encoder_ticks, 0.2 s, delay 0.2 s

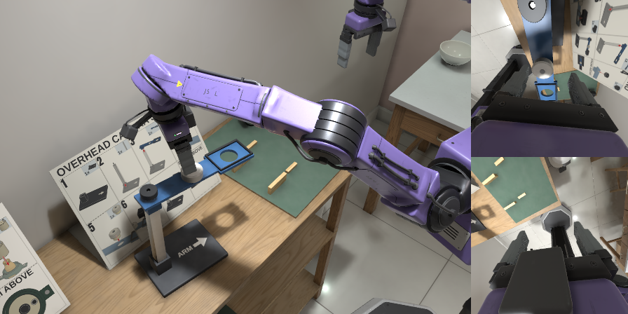R joints 151 -11 38 62 25 -107 73, 488 37 385, 0 0 -100, 0 -100 0, 94. L joints 159 39 -15 58 16 -114 -92, 454 584 337, -3 -15 -99, 99 -16 0, 79. Torso joints 764. Camera -206 884 1024, 60 -40 -70, -55 -83 0
3771,1918,2483,2758,2332,830,2880,94,3855,2493,1876,2713,2230,755,999,79,764

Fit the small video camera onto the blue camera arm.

3771,1921,2482,2760,2331,832,2877,94,3855,2491,1877,2715,2230,756,1000,79,764
